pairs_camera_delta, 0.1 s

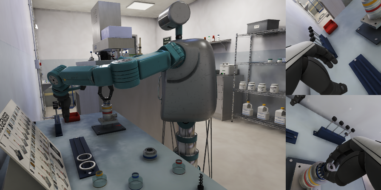R -212 18 1100, 3 98 17, -100 2 7, 15, tips 14 31 124, 25 62 125, 6 61 124. L -351 100 867, 3 98 17, 44 14 -88, 52, tips 15 -13 125, 24 -80 126, 7 -80 126. Base. Camera 393, -3 -98 -18

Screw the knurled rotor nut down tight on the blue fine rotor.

R: position x=-1 y=+0 z=-1 rotation rx=+0.5 ry=+6.2 rz=+1.0 grip=+1 thumb thumb_x=+0 thumb_y=+0 thumb_z=-1 index index_x=+0 index_y=+3 index_z=+0 middle middle_x=-1 middle_y=+2 middle_z=+0 | L: position x=+0 y=+0 z=+0 grip=+1 thumb thumb_x=+0 thumb_y=+0 thumb_z=+0 index index_x=+0 index_y=+0 index_z=+0 middle middle_x=+0 middle_y=+0 middle_z=+0
